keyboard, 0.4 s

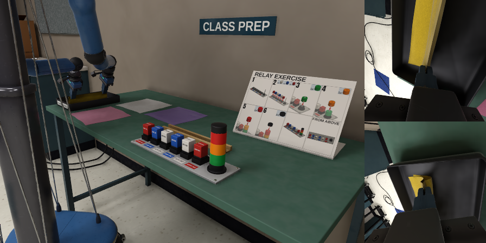R -504 369 1731, -32 89 33, 61 46 -64, 2. L -652 370 1588, -31 89 33, 61 46 -64, 2. Base. Camera 436, 0 31 95, 100 -1 0

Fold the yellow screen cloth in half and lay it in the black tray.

R> d14 f19 s15 i1 j1 x1 L> d14 f19 s14 i1 j1 x2
